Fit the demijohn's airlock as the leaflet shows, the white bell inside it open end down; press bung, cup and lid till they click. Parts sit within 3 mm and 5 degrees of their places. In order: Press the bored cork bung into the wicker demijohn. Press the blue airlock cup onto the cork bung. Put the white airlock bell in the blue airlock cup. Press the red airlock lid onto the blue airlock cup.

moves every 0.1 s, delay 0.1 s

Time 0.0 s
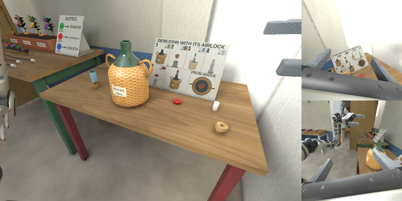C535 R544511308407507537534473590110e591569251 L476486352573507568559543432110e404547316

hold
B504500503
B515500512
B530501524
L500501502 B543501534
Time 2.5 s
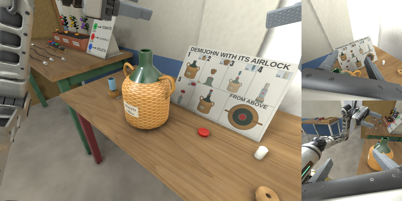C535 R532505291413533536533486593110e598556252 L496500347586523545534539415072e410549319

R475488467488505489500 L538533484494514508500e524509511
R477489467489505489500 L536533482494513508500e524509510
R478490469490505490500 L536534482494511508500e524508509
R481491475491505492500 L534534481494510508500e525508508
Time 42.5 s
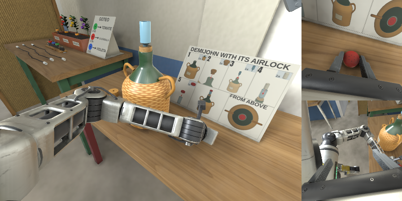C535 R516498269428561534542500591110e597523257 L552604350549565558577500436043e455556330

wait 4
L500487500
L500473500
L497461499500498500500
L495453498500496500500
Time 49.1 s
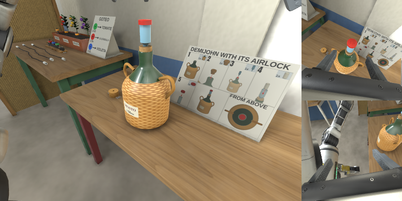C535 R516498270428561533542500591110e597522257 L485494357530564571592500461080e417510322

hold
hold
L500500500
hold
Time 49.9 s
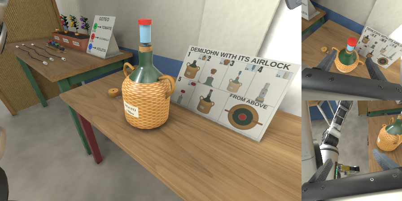C535 R516497269428561534542500591110e597522257 L484493356530565570592500461080e416508320

hold
hold
hold
hold
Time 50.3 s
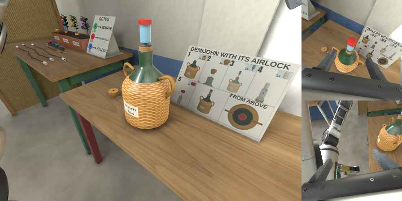C535 R516497269428561534542500591110e597522257 L484493356530565570592500461080e416508320

done
